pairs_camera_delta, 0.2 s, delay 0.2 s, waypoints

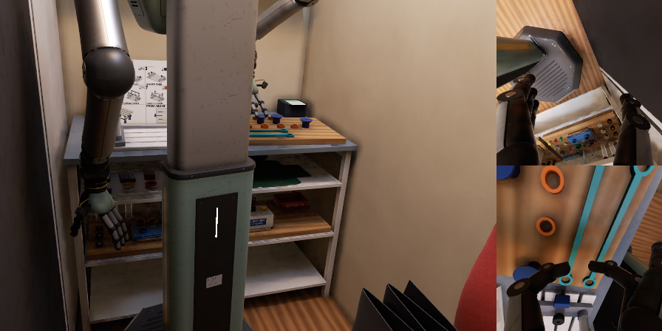R -6 -210 1690, -1 96 28, 57 24 -78, 25, tips 0 -22 129, 23 102 129, 0 20 131, -23 103 129. L -429 202 1175, -8 94 34, -97 -15 18, 126, tips 0 76 145, 23 -74 147, 0 -74 147, -23 -74 147. Base. Camera 1301, 6 -93 -35

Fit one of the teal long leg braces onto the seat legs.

R: position x=+44 y=+14 z=+17 rotation rx=-1.4 ry=+13.6 rz=+4.5 grip=+1 thumb thumb_x=+0 thumb_y=+0 thumb_z=+0 index index_x=+0 index_y=+0 index_z=+0 middle middle_x=+0 middle_y=+1 middle_z=+0 ring ring_x=+0 ring_y=+0 ring_z=+0 | L: position x=-1 y=+0 z=+0 rotation rx=+0.0 ry=+0.2 rz=-0.1 | base forward=+0 left=+0 turn_left=+0.0
